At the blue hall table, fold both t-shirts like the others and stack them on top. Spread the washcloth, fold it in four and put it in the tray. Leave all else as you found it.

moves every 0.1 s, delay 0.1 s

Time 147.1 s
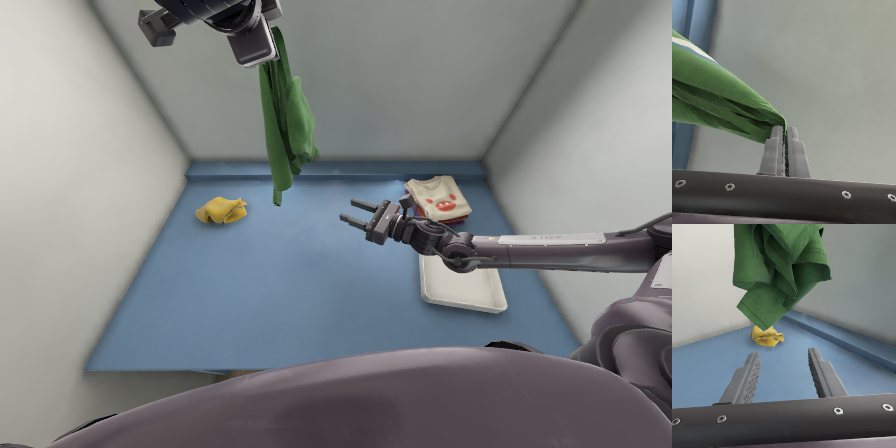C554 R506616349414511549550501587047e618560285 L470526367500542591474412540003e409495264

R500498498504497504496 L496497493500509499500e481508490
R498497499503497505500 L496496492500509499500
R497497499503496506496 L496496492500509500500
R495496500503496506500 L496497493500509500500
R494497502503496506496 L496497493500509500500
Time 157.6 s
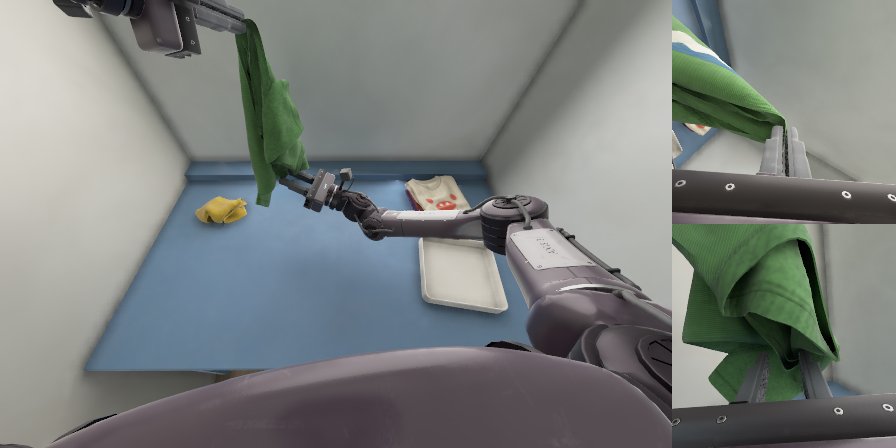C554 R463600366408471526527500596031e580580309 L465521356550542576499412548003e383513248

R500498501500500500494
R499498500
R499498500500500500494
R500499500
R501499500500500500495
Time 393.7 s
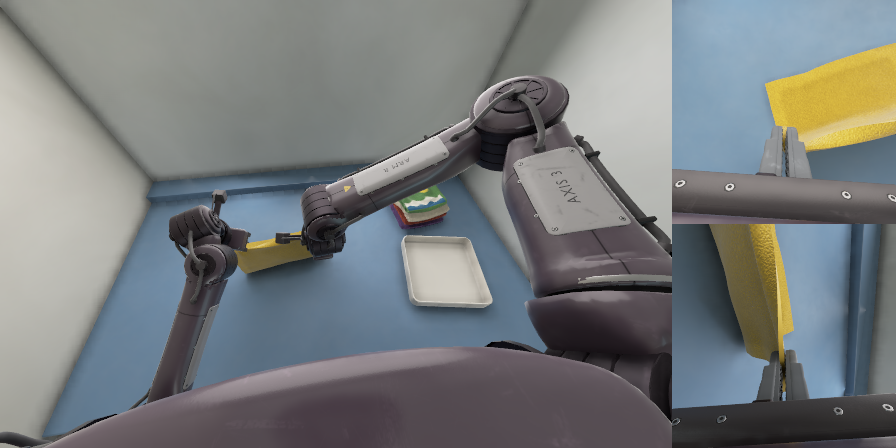C554 R486636340484581557487441580003e557539320 L432636331494592538599510491003e429623231

R506516483 L501515482498500500500
R506516483502500499500 L501516482
R506516482502501499500 L501516482499500501500
R506515482502501500500 L501515481499500501500
R505515482502500500500 L501514481498500501500
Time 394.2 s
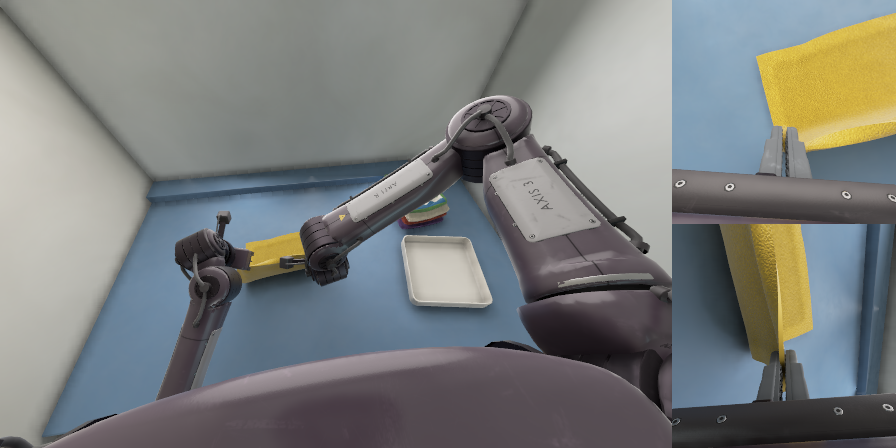C554 R488645331484579559488439578003e552546320 L433644322495593535599509491003e431623221

R506515482e488512499 L501514481
R506514482502501499500e486513499 L501515481e507498481
R505514482e487517498 L501515481
R505514481e489517498 L501513481e514494479
R506515481501500500500e490518497 L502514479e511498479
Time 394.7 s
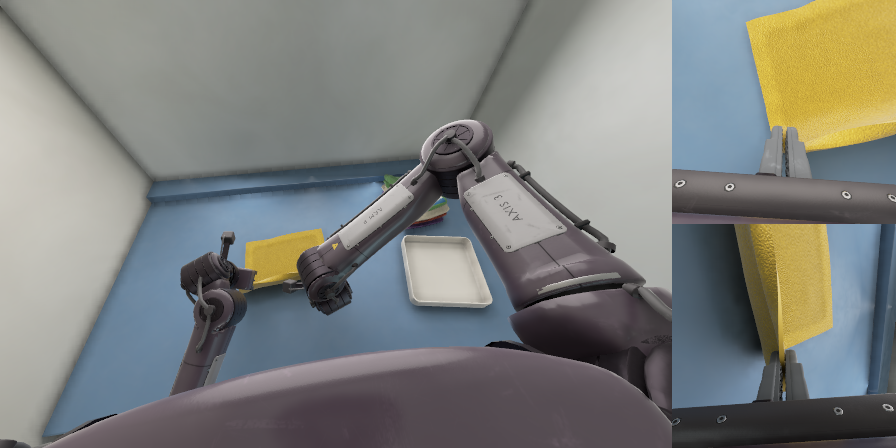C554 R489653322484577561488437577003e546555320 L435653312495594534599509490003e437622210

R506514481e490519497 L502514479e512497479
R506513480501500500500e489519495 L501513480e516494479
R506512480 L501512479
R506511480 L501511479
R506511479e487520492 L502511478
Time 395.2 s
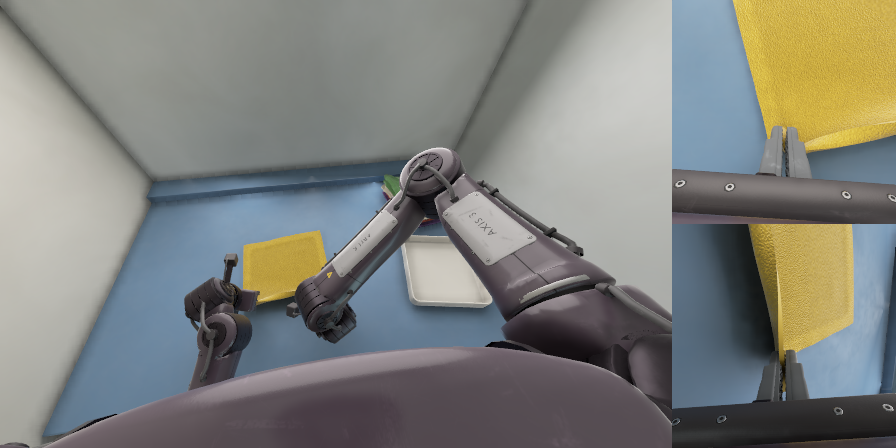C553 R491660312483577562488436576003e540564318 L437660302495594534599509490003e446619198

R506510478e475512489 L502510477
R506509478e455496486 L501508477e520485479
R505507481e451488484 L500507479e516486482
R504503490501501499500e472492489 L499504487e509492490
Le501497498
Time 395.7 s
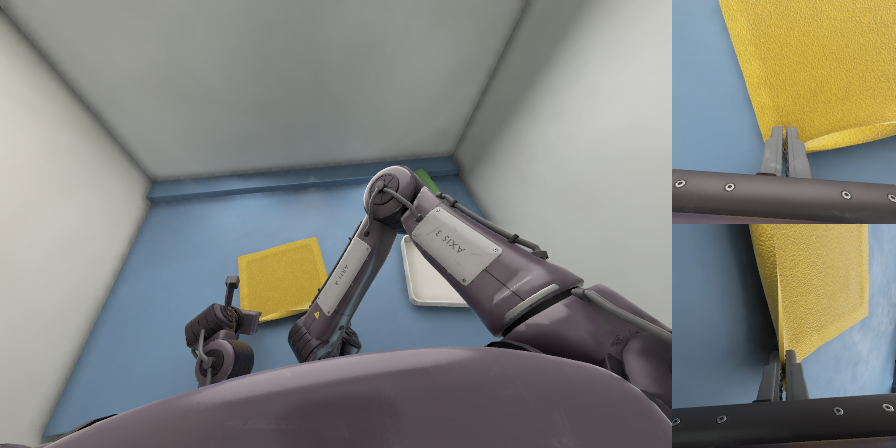C553 R493666301483576562488436576003e524566312 L439665291494594534599509490003e459611187

R504500500
hold
hold
hold
R500499499500500500500 L500499499500500500500
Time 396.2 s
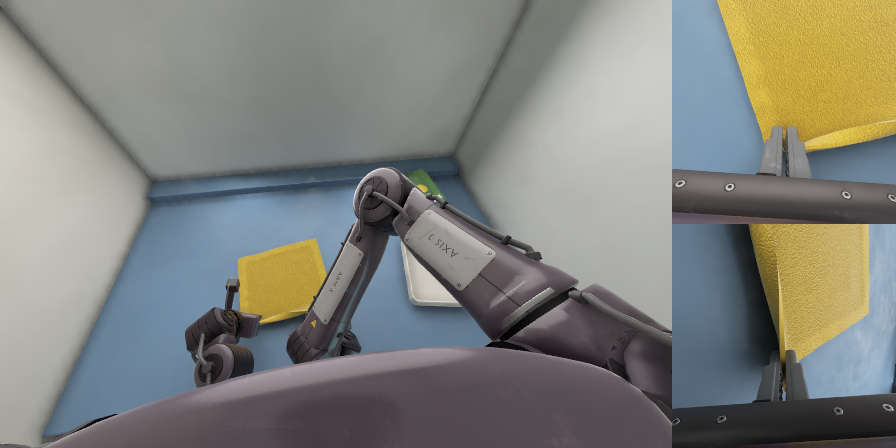C553 R493666300483576563488436576003e521566310 L439666290495594534599509490003e461610186

hold
hold
hold
R501499499 L501499499500500500500
hold
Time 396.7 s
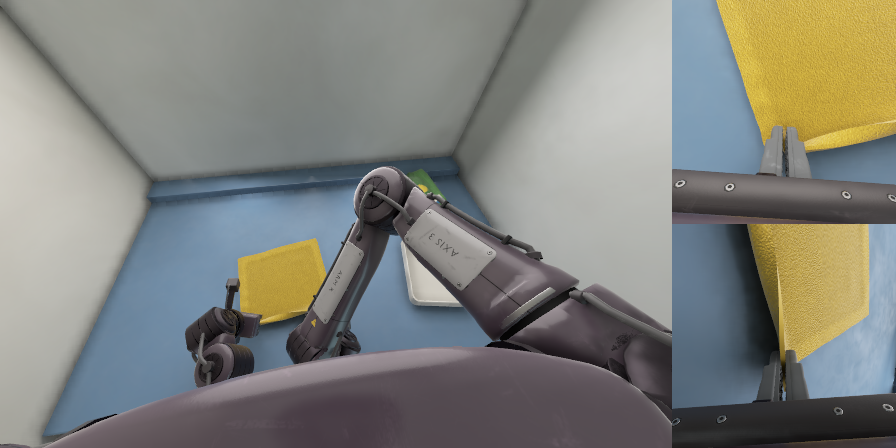C553 R493666300483576562488436576003e522566311 L439665291495594534599509490003e461611186

hold
R501500499
L501499499500500500500
R501499499
hold
L500500499
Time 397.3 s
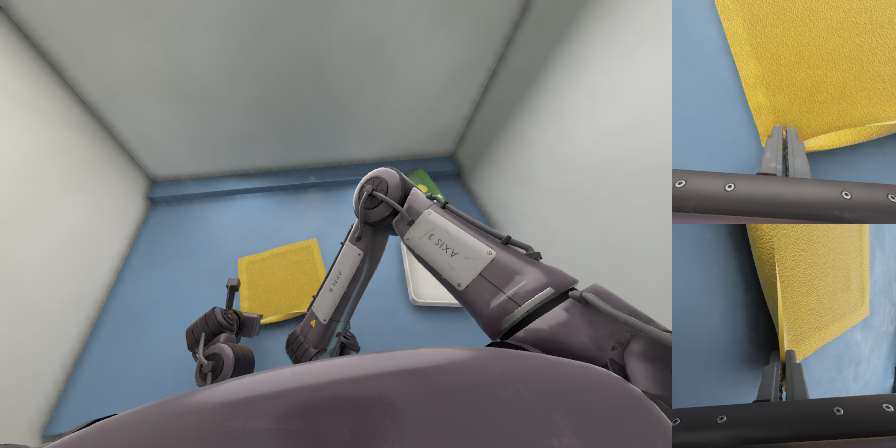C553 R493666300483576562488436576003e521566311 L440665291496594534599508491003e461611186

hold
R501499500500500500537 L500500499500500500538
hold
hold
R501500499
hold
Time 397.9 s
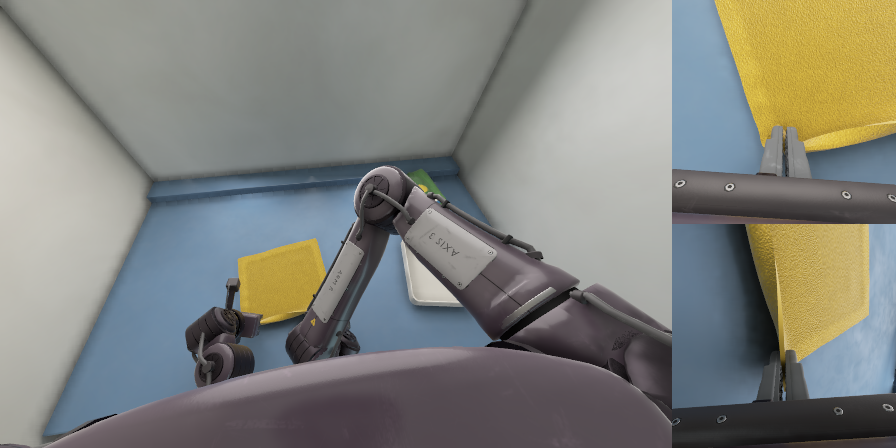C553 R493666300483577562488436576003e522566311 L440665291496594534599508491003e462610186

hold
hold
hold
hold
hold
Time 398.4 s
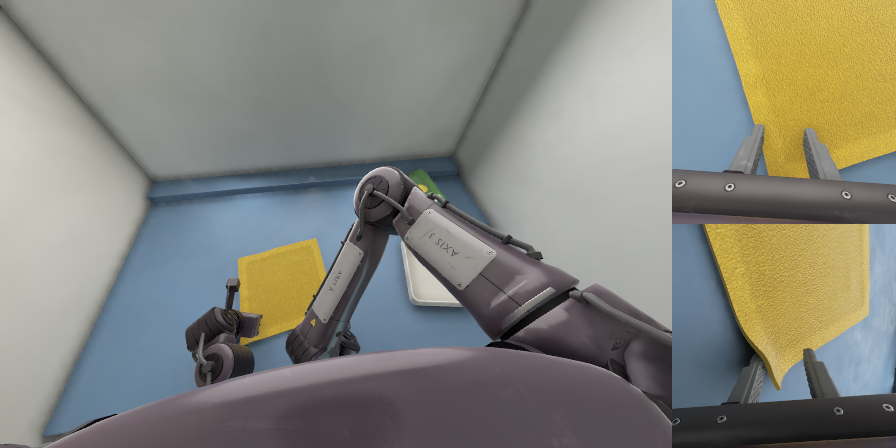C553 R493666300484577562488436576040e522566311 L439665291496594533599508491041e462610186

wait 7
L500499499500500501500
L499500499500500502500
hold
hold
hold
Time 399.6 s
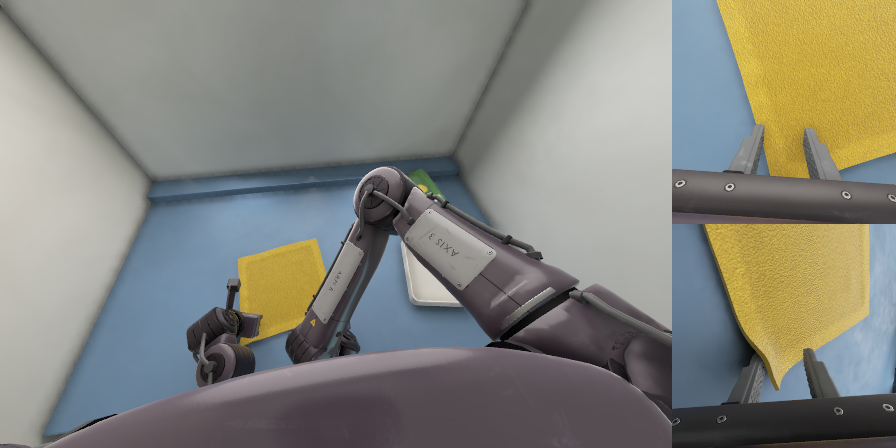C553 R493666300484577562488436576040e522566311 L439666291494594533599510491041e459611186

R508499494494500498500 L498495498500501500500
R514498489488500497500 L496491497499501500500
R513495489486500497500 L497489497499501501500
R509492491486500497500 L498487498499502501500
R506488494486499497500 L497484498499502500500
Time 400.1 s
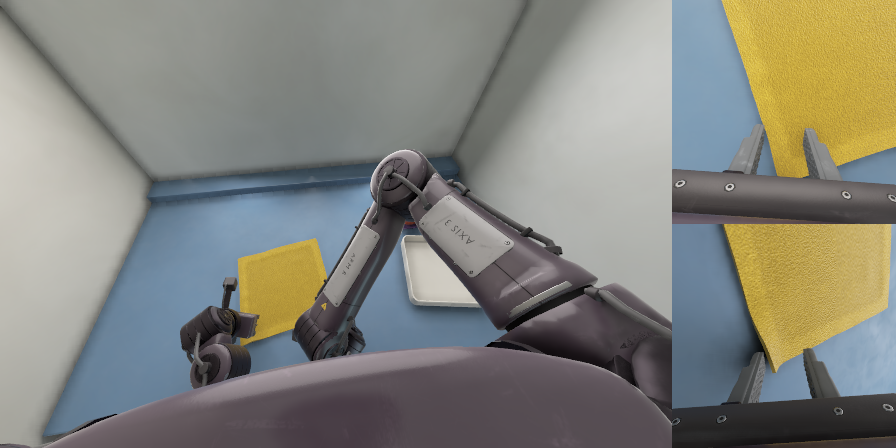C553 R497665297487585551486447584040e530560315 L438663290494594533599510489041e454611185

R505484497487499497500 L497482499498503500500
R504476500489498498500 L497479503498504501500
R503471503490497498500e530467504 L495477506498504502500
R503474506491497498500 L495479506498504501500
R502479508493497498500 L496482506498505501500
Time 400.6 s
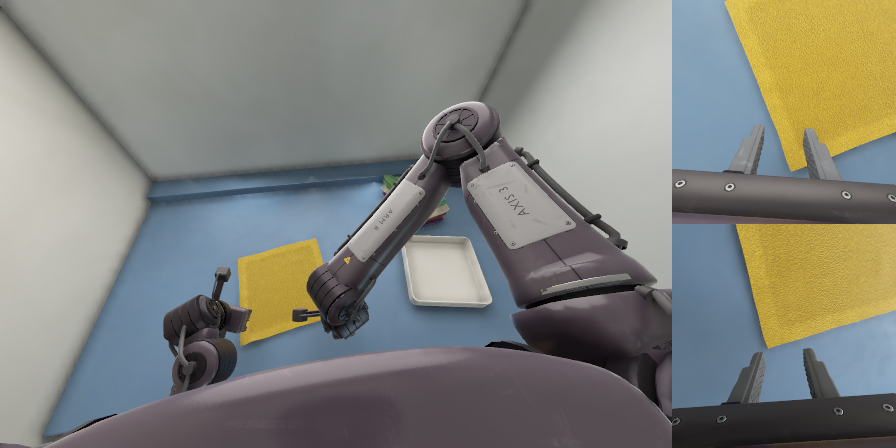C553 R499654296490595530481469593040e546545320 L435652291494595530598511483041e433614189

R501484512496498499500 L497484507498505501500
R500487516498499499500 L497485507498504501500
R498489520499499499500 L497486506499504501500
R497491524499498499500 L496488506499504501500
R496492528e512491498 L497489506498504501500
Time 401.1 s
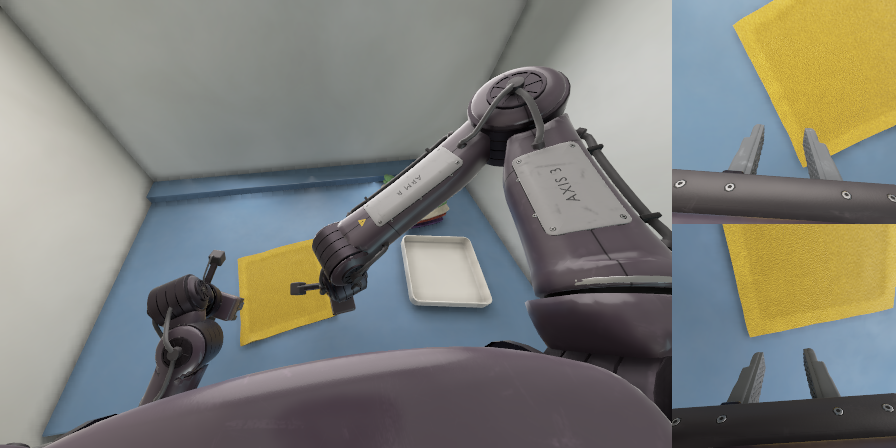C553 R499646304492597522477476594040e557536319 L433644295495596527596512474041e425616197

R495493531499499500500e509492498 L497490506498505501500
R494495534498499500500e505495498 L497492507499505501500
R494497533 L498494507499504501500
R496498520499499500500
hold
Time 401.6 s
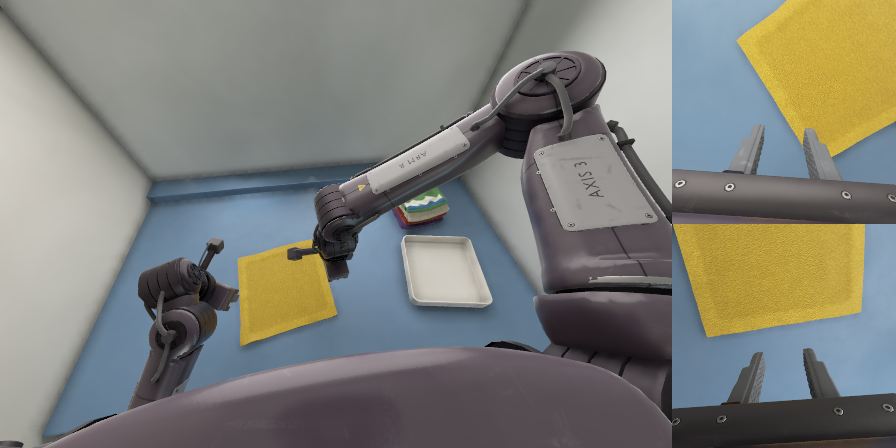C553 R496643321492598519474479594040e561533318 L431639299496597525593513466041e424618204

R501499499
R501499498501500500500 L501499499500500500500
hold
hold
L500499499
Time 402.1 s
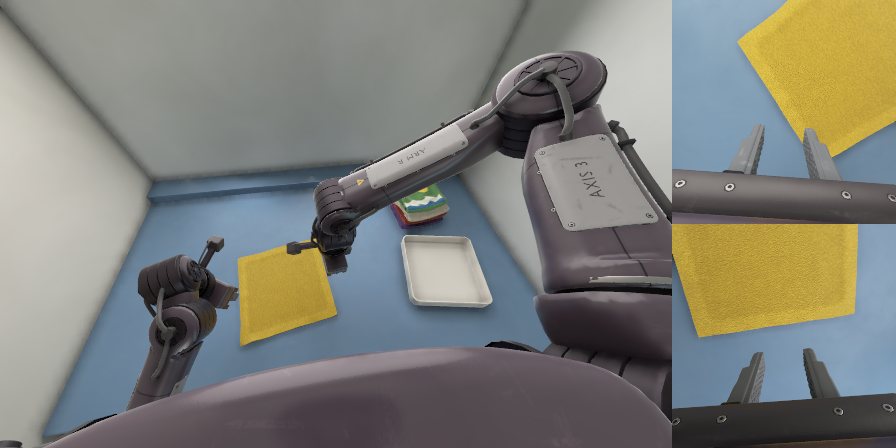C553 R495642323492598519473479594040e561533319 L431639299496597524593513465041e424618205

hold
hold
R500500499
hold
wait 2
R495500507499500499504 L498500508498506501503
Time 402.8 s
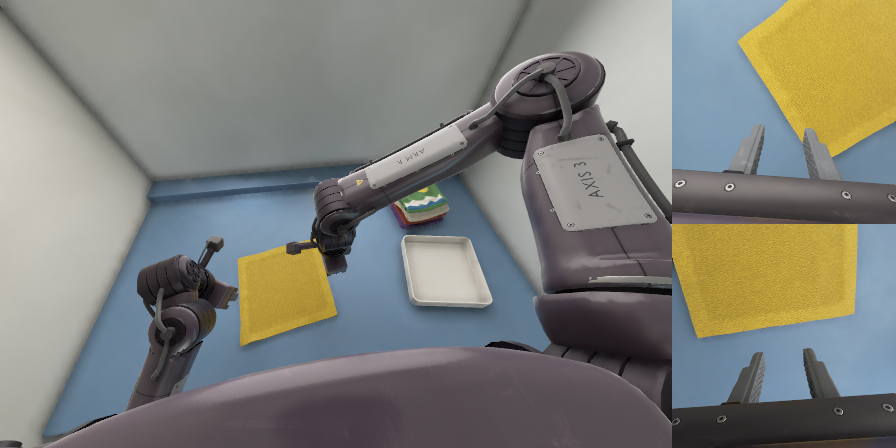C553 R495643323492598519473479594040e561533319 L431639299496597524593513466041e424618205

R490501514498499499500 L495501517496512501500
R488502518497499499500 L494503521496514502500
R488502518497499499500 L494503520496514502500
R489502517498499499500 L494504518496515502500
R490503516498499499500 L494505518496515502500
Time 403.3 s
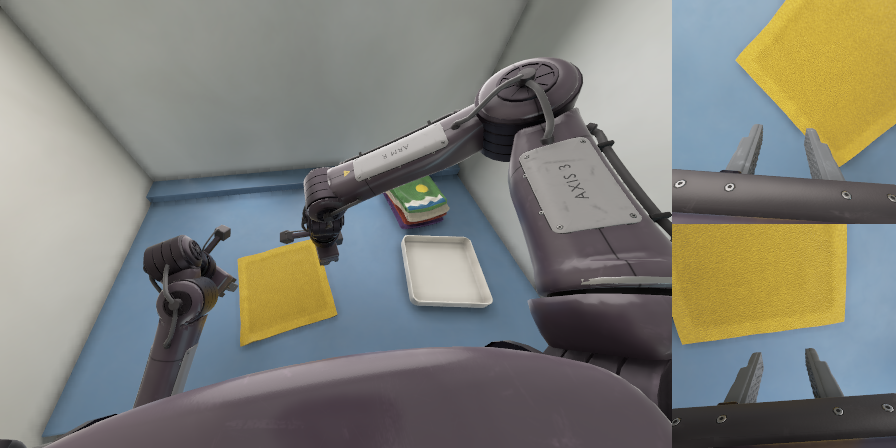C554 R490644330494599515472484595044e556535319 L428640307497598519584512447044e428622216

R490504516498498499500 L494505518496514502500
R491505517498498499500 L494506518496514502500
R491506517498499499500e483506500 L494507518496514502500
R492506516497500499500e480505499 L494508518497514501500
R493508516497500499500e481508499 L494510518497514501500
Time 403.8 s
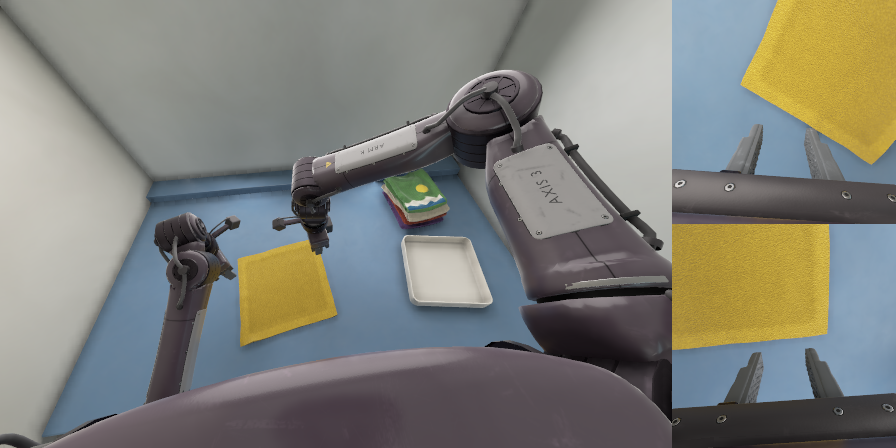C554 R484647340496599511469489594044e549538319 L424644318498599511566509425044e431623229

R493510515497500499500e481514499 L495513518496514501500
R493513515496500499500 L495516518496514500500
R493517515496500499500 L496520518496514500500
R494518516497500499500 L496522518496514500500
R495518514497500499500 L497522516497513500500
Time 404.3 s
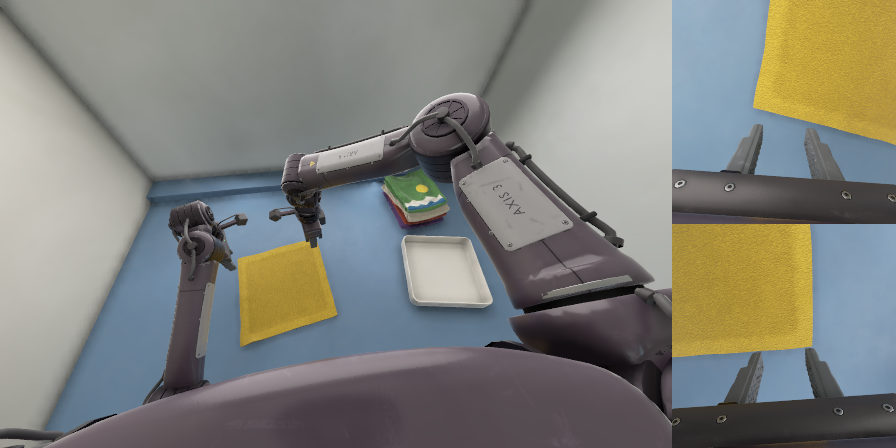C554 R480654349499600503469497595044e538545318 L421652328500600503543503410044e435622241

R497511507 L499513510499508500500
hold
R501498499
hold
hold
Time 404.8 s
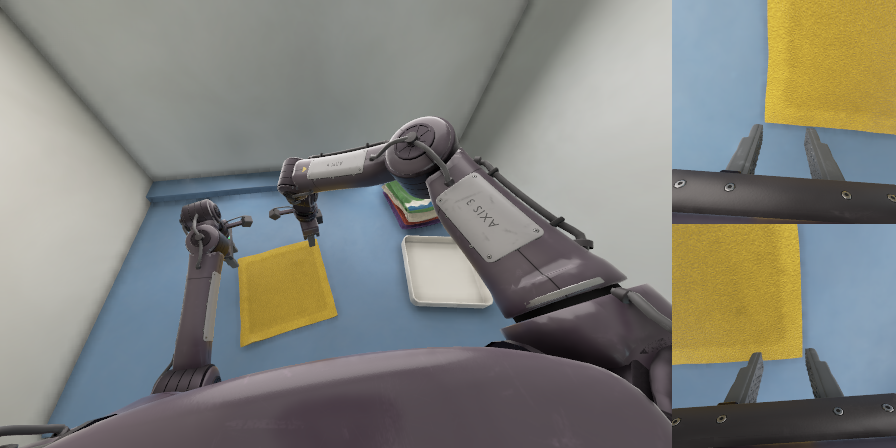C554 R478659353500600500469500595044e532550316 L420659333500600500531500405044e437621245

R504507498e501512501 L503506500499500501500
R507513497e505518501 L506513500
R508515497 L506515499
R505514498500500500500 L505515499
R502515498 L503515499
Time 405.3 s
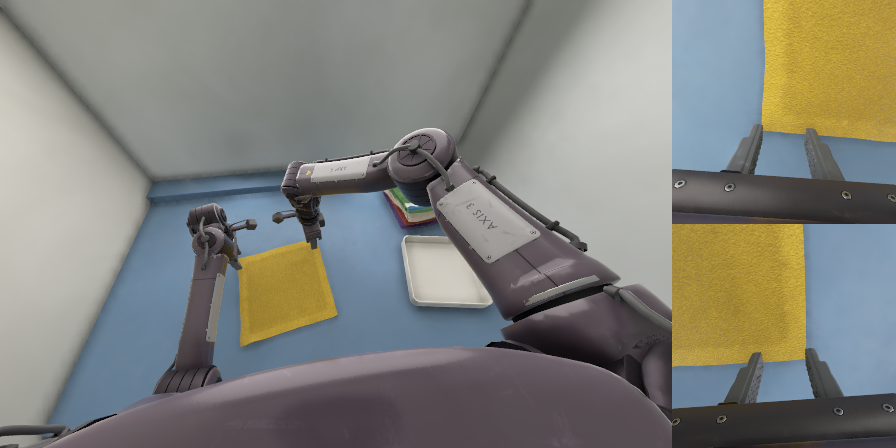C554 R480663352500600500469500595044e534555317 L422663333500600499531499405044e437622245

R501514498 L501514498
R501509498 L500508499
hold
L501499499
L501499499
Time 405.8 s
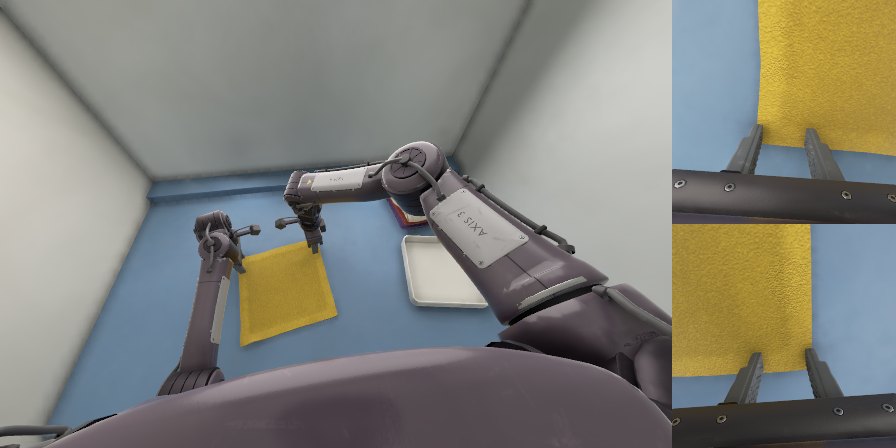C554 R480669352500600500469500595044e533559316 L422669333500600499531499405044e439622245

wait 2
R501500499 L501500499
R501502499 L501501499
R501504499 L501501499
R501504499 L501501499
R502504499 L501501499
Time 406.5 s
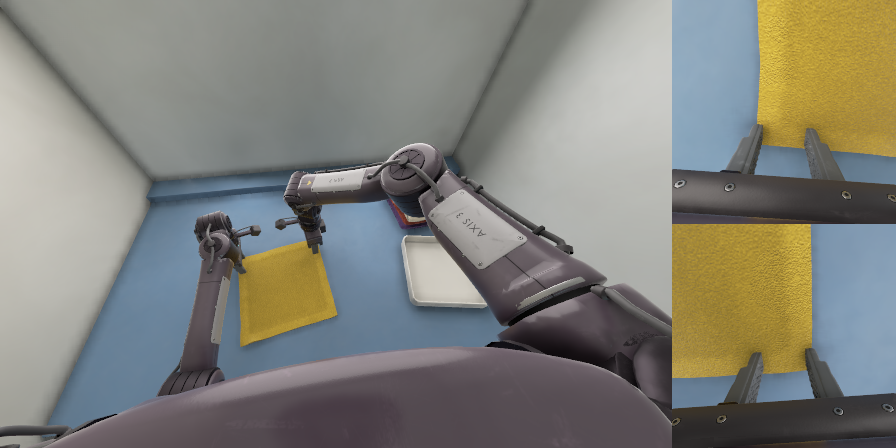C554 R480670352500600500469500595044e532560316 L422670333500600499531500405044e439622245

L500502499
L500502500
L501502500
L501503499
hold
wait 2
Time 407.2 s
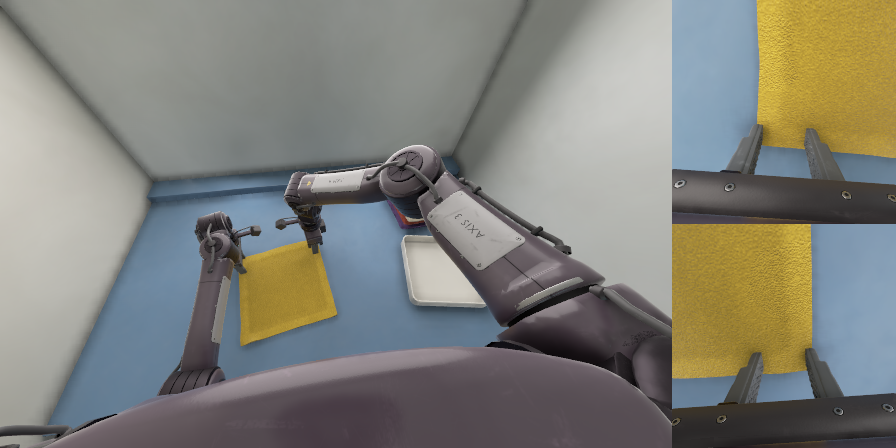C553 R480670353500600500469500595044e532561316 L422670333500600500531500405044e439622246

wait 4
R501503499500499500497 L500503499500500500497
R501503499500499500496 L500503499500500500508
R502503499500500500508
hold
R501504499500500499497
L501503499500500500497
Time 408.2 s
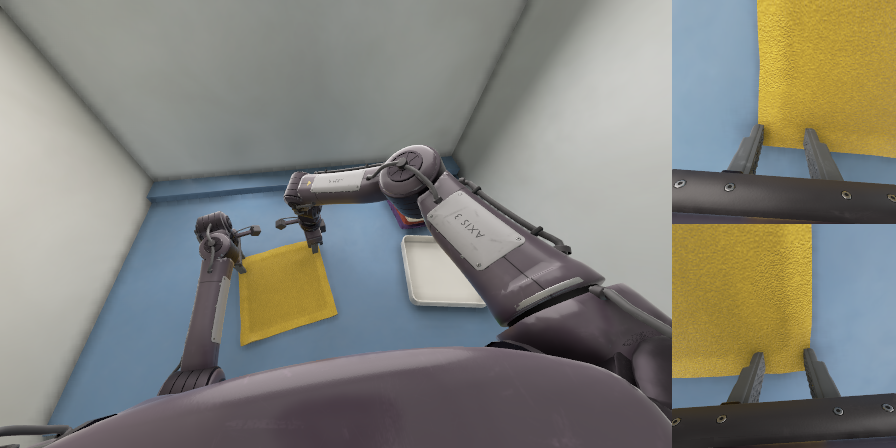C553 R480670353500600499468501595041e531561316 L422670333500600500531500405042e439622246

R502503499
hold
R502504499501500500497 L501503499500500500496
L501503499500500500508
R501503499500500500497 L501503499500500500497
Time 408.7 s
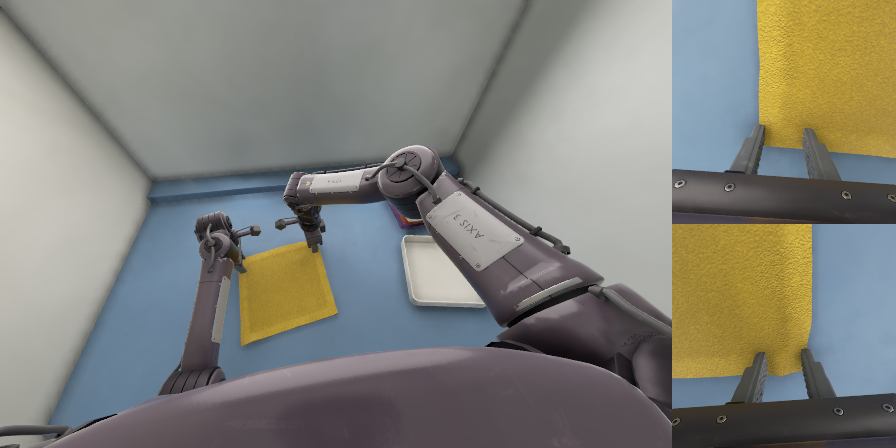C553 R480670353500600500468500595035e531561316 L422670334500600500531500405038e439622246

hold
R501504499500500500497
hold
R502503499500500500497
L500503499500500500497
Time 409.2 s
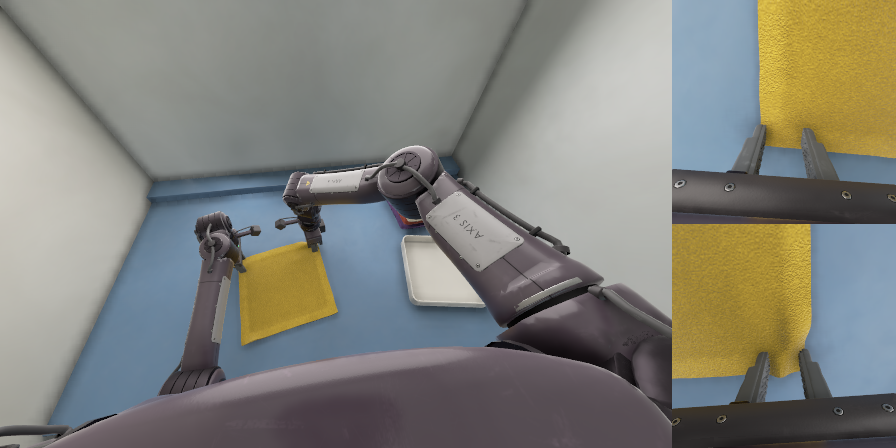C553 R479670353500600500468500595028e531561316 L422670334500600500531500405037e439622246

R502504499500500500497
L501503499500500500497
R502504499500500500497
L500504499500500501497
R502504499500500500497
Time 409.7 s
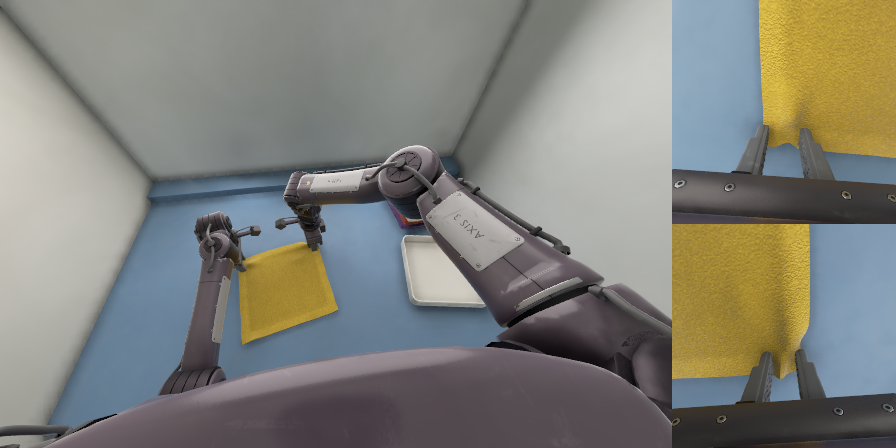C553 R480670353500600499469501595023e531561316 L422670334500600500531500405029e439622246

L501503499500500500497
R502504499501500500497
L500504499499500500497
R502503499500500500497
L500503499500499500497
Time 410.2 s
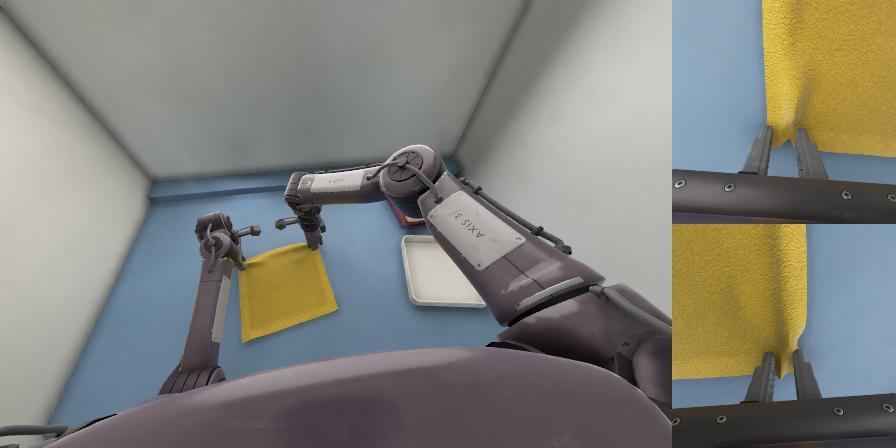C553 R480670353500600500469500595016e532560316 L422670334500600499531500405024e439622246

R501504499500500500497
L501503498500500500497
R501504499500499500497
L500504499500500500497
R502503499500500500497
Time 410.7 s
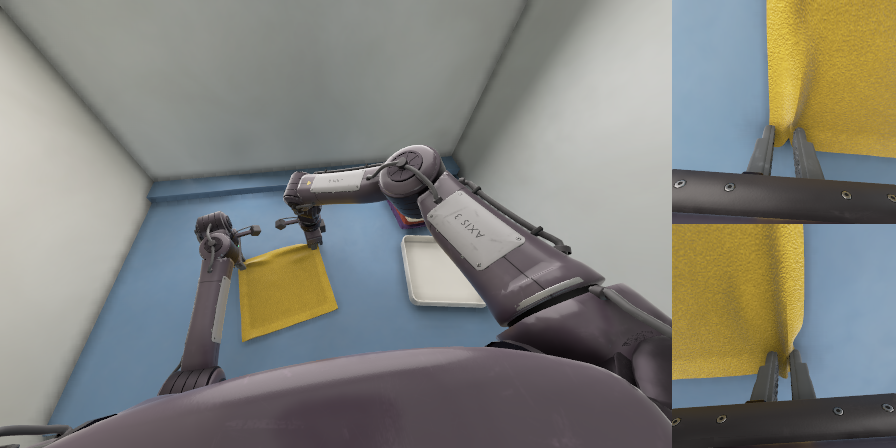C553 R479670353500600500468500595011e531561316 L422670334500600500531500405016e439622246

L500504499500500500497
R502504500500500500497
L500503498500500501497
hold
L500504499499500500497
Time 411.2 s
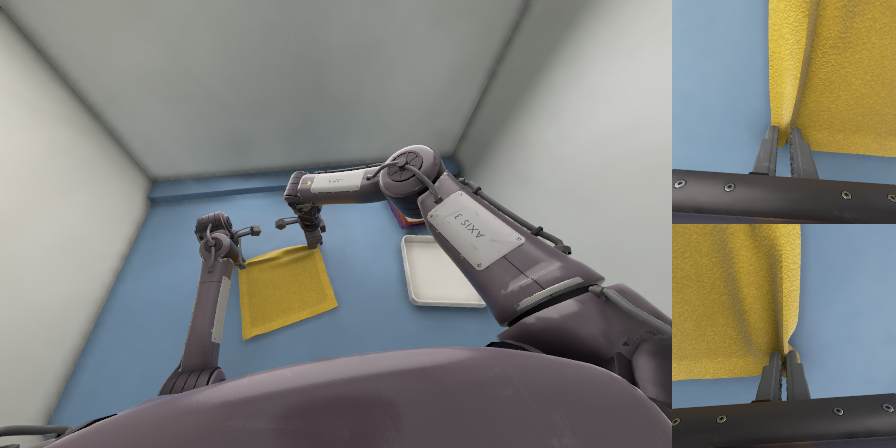C553 R479670353500600499468500595005e531561316 L422670334499600500531500405012e439622246

hold
R502503500501500499508 L500504499500500500497
hold
R502504500500500500500 L500503499
hold
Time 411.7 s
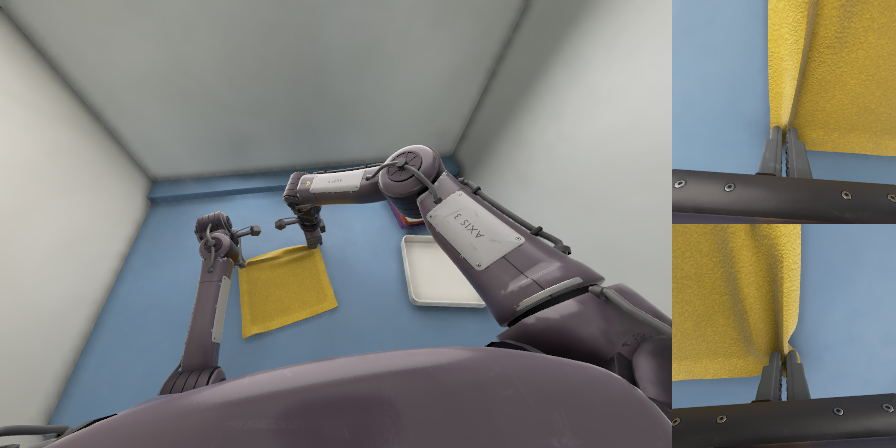C553 R479670353500600500468500595005e531561316 L422670334500600500531500405004e439622246

R502504500500500500508
L500504499500500500496
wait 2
L500503499
hold
L500504499500500501508
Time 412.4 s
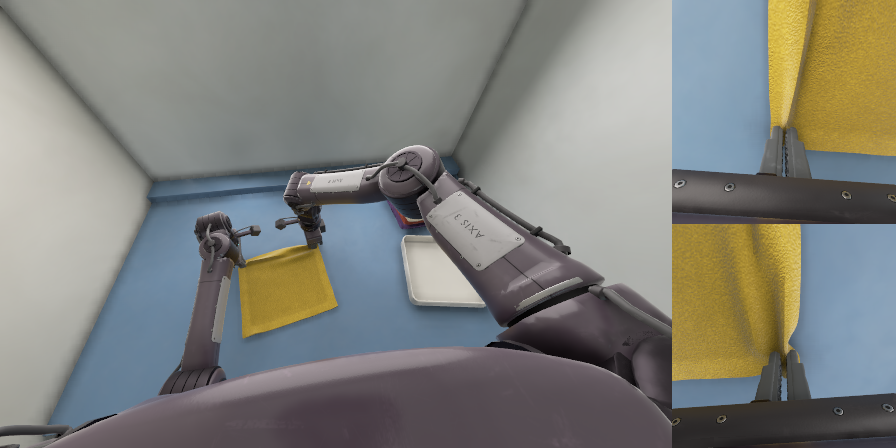C553 R479670353500600500468500595005e531561316 L422670334500600500531500405003e439622246

hold
hold
L500504499499500500508
hold
hold
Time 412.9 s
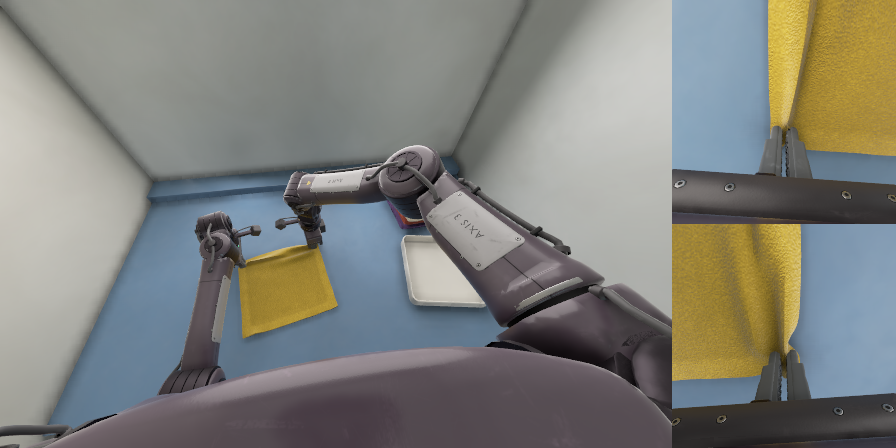C553 R479670353500600500468500595005e531561316 L422670334500600500531500405004e439622246

R502493498502500500506 L501493497502499501506
R503482497504500501500 L501482496504499501500
R503475495505500501500 L502475494505500501500
R504473492505500501506 L503474491505500501500
R504474490505499502500 L504475489505499502500
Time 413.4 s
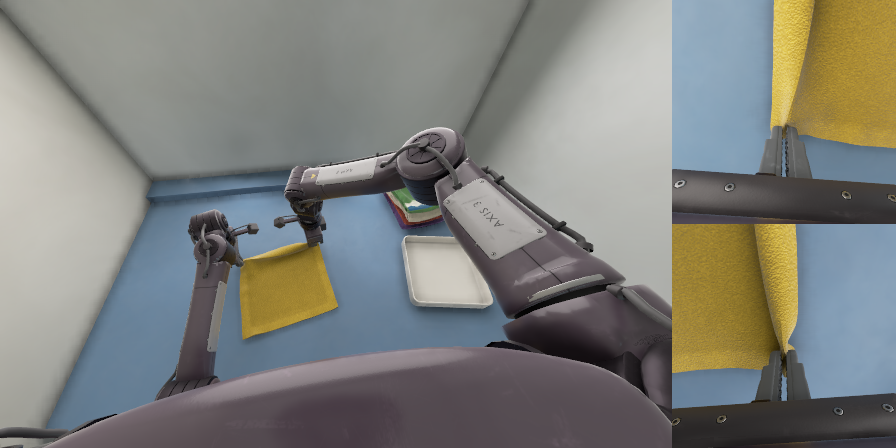C554 R480662350499600505468495595005e538555317 L423663331498600505532505405003e438623241

R504477489504499502500 L505477488504499502506
R505479488504500501500 L505479487504500501500
R506481486504500501500 L505481485504500501500
R506482484504500501500e513484500 L506482483504500502500
R507484482504500501500 L507483481504500502500e494500481
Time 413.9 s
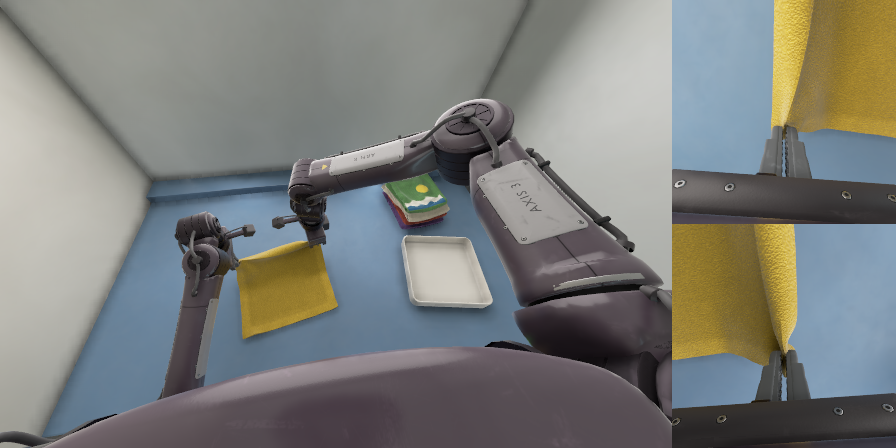C554 R483651344496599513468486594005e548546320 L425651324496599514532514406003e436624232

R507486481505500501500 L507486479504500501500
R507488481505500502500 L507488479504499501500
R508491480504499502500 L508491478504499502500
R508493480504499501500 L508493477504500502500
R508497479504500501500 L508497476504500502500
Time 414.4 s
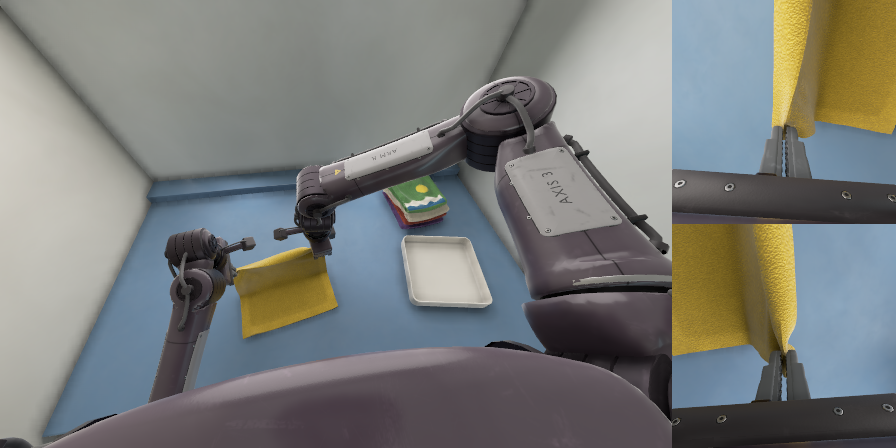C554 R486644334493597522468477592005e555539320 L429644313492597521532523408003e432623220

R507499478505500502500 L508500476505500502500
R508501478505500502500 L508502477505500501500
R508504479505500501500 L508503477505500501500
R508507479504500501500 L508506478504499502500
R507510480504499501500 L507510479504500502500
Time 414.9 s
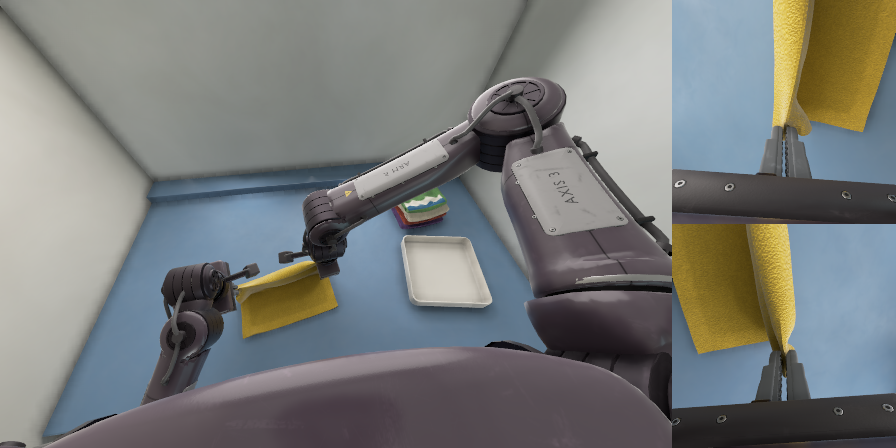C553 R490645323490595530469468590005e557539320 L433645301490595530532532411003e428618201

R506514482505499501500 L506514480505500502500
R506516483505500502500 L506516482505499502500
R506518485505500502500 L506518484505500501500
R505520487505500501500e489515501 L506520486504500501500
R505521490505500501500e489515500 L505521488504500502500e476485496
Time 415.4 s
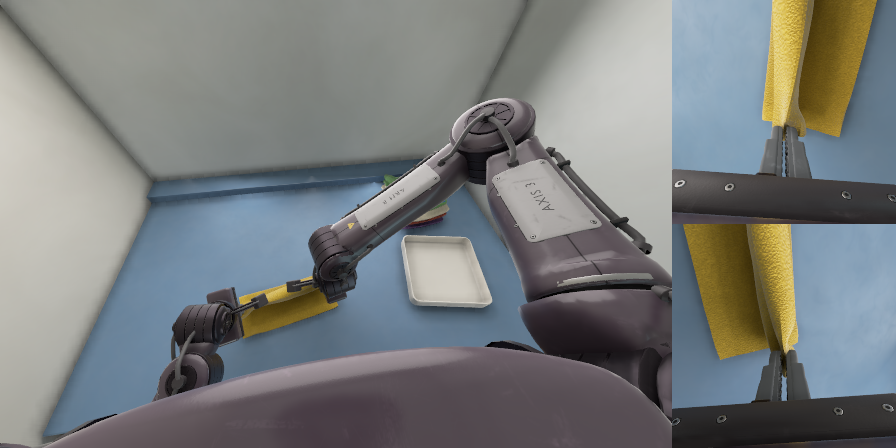C553 R493654314487592538469460586005e555546321 L437654292487592538531540414003e418608187

R504522493505500502500e491516500 L503522491505500502500e475491501
R502524494504500502500e494520500 L502524494505500501500
R502521496504499501500e498520500 L502521496504500502500
R502514497503499501500e502516499 L502514496
L501504498501500501500
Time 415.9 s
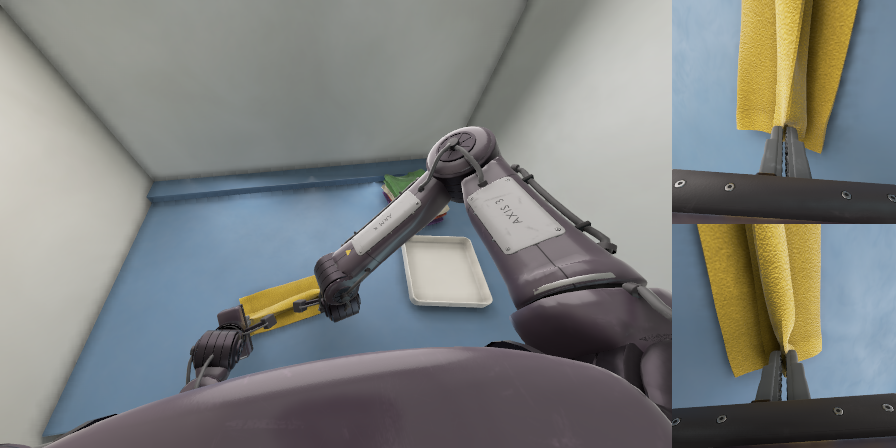C553 R494666311484588545469453583005e551556320 L438666289484588545530548417003e410602186

hold
R501501500
hold
R501499501 L500499499
R499493503499501499500 L499493503498500499500
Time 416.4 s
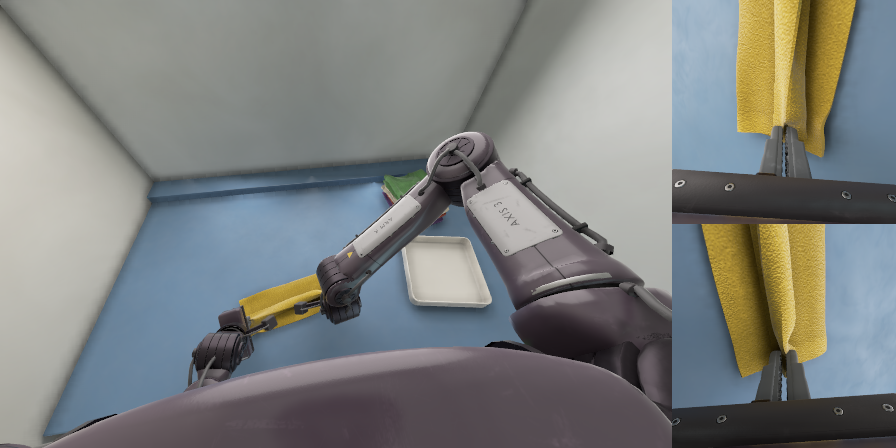C553 R494666311484588545470452582005e551558320 L438666289484587546530548418003e409602186

R497487506498501499500 L497487506497500499500
R497486508497500499500 L497484509496500499500
R497486509497500499500 L497483510496500499500
R497487509496500499500 L496484510497500499500
R496487509496500499500 L496485510497500499500
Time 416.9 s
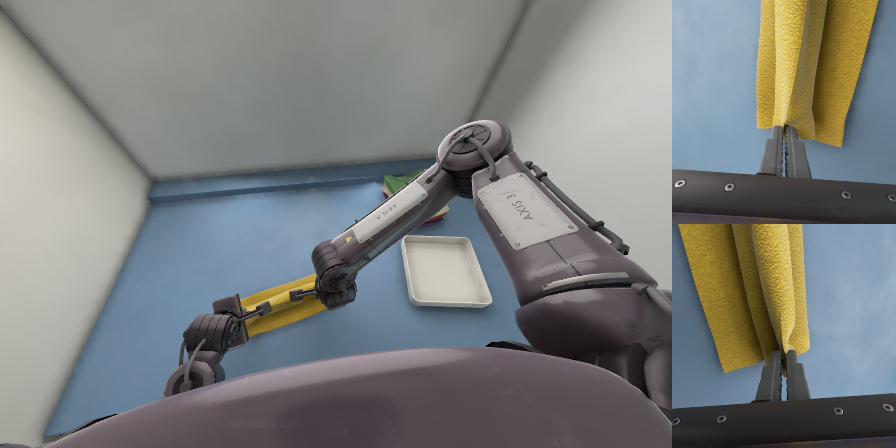C553 R492660315486590541469457585005e553553321 L436659293486591540531543415003e415605186

R496489509497500499500e501488501 L496487511496500499500
R497490511497501499500 L496488512496500499500
R496490513495500499500 L495489515495500499500
R495491515494500498500 L494490517495500498500
R494491517495500498500 L494489519495500498500
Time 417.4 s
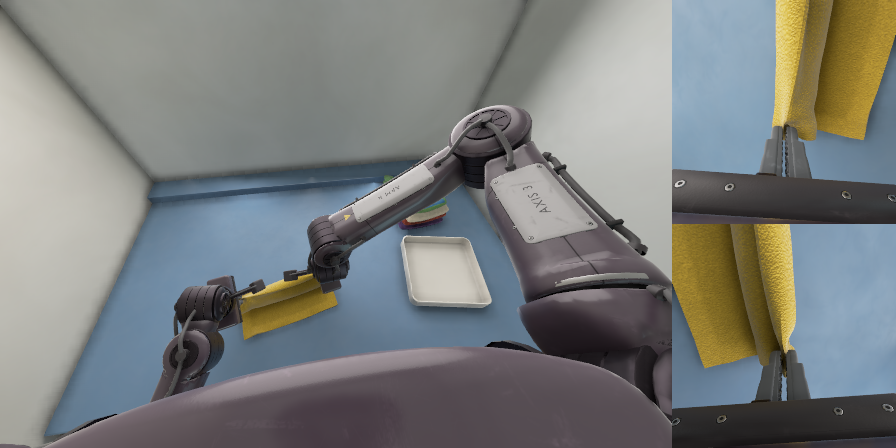C553 R490655322488594533469465588005e556548321 L433653300488594533532535412003e429614192

R495491517495500498500 L494490519494500498500
R495491516494500498500 L493491518494500499500
R495493515494500498500 L494492516495500498500
R496495511495500498500 L496494512495500498500
R498496507496500498500 L498496508495500499500
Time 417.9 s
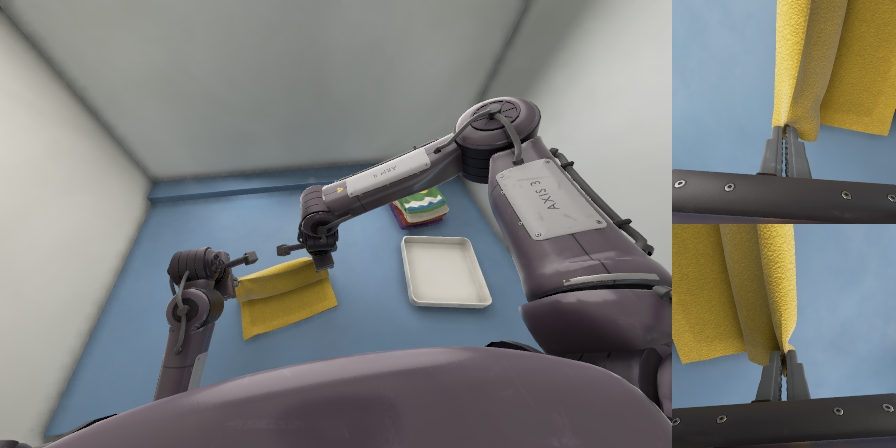C554 R486651331492597523467475591005e555545320 L429649310492597523533524409003e437622210

R500498501500500500500 L499498502500500501500
R502501496505500502500 L501501495505500502500
R504505489508500503500 L504505488508500502500
R506508484509500503500e500504500 L506508483509500503500
R507509484510500503500 L507510483510500504500
